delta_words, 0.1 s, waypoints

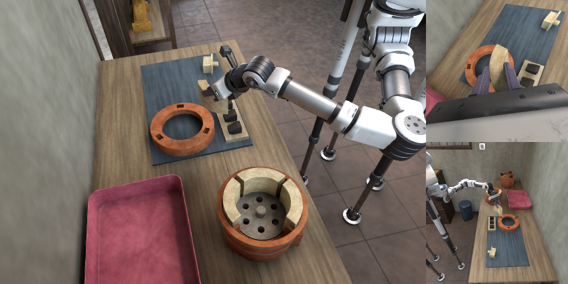R -39 617 735, -57 64 51, 67 0 75, 30. Base. Camera 834, -4 76 65, 100 5 0

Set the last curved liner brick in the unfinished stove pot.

R right 8 up 6 near 32 ccw 3 close 30 B500500500
